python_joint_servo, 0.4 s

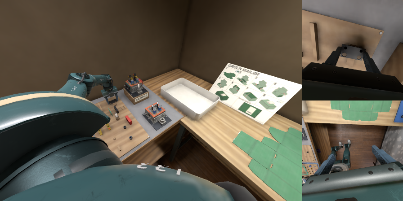R joints -13 131 40 98 -46 102 -148, 367 -310 493, 0 0 -100, 0 -100 0, 110. L joints 65 63 -103 29 -63 63 35, 387 685 17, -1 1 -100, 96 -27 -1, 65. Torso joints 477. Base. Head 38 42. Camera 95 51 582, 58 46 -67, 62 -79 0
right.servo_j([-0.229, 2.291, 0.695, 1.713, -0.808, 1.772, -2.575])
right.gripper.move(0.110)
left.servo_j([1.126, 1.102, -1.794, 0.503, -1.107, 1.108, 0.614])
left.gripper.move(0.065)
torso.move(0.477)
base.move(0.000, 0.000, 0.000)
head.move(0.664, 0.734)

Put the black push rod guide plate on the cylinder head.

right.servo_j([-0.228, 2.289, 0.694, 1.714, -0.808, 1.772, -2.575])
left.servo_j([1.180, 1.152, -1.811, 0.601, -1.153, 1.113, 0.670])
left.gripper.move(0.062)
head.move(0.662, 0.733)
